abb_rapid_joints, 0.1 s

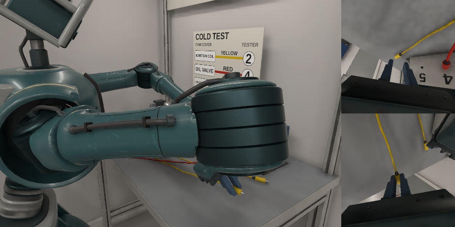R joints 115 53 -124 132 -121 72 -18, 438 -228 64, 50 -13 -86, 85 26 46, 12. L joints 97 1 -109 83 -121 49 69, 550 -134 61, 57 -35 -74, 52 85 0, 28. Torso joints 355. Base. Camera 88 -644 424, 37 88 -29, 92 -40 -1
T_ROB_R: MoveAbsJ [114.7,53.2,-123.9,131.7,-120.9,72.2,-18.3], vmax, fine, tool0;
T_ROB_R: g_MoveTo 11.7;
T_ROB_L: MoveAbsJ [97.1,1.3,-108.7,83.4,-121.4,49.5,68.9], vmax, fine, tool0;
T_ROB_L: g_MoveTo 27.7;
Set_torso [354.8];
Set_base [0.0,0.0,0.0];

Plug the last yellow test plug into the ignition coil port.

T_ROB_R: g_MoveTo 0.0;
T_ROB_L: MoveAbsJ [95.3,-2.4,-108.8,73.8,-114.3,47.3,57.5], vmax, fine, tool0;
Set_base [0.1,0.0,0.0];
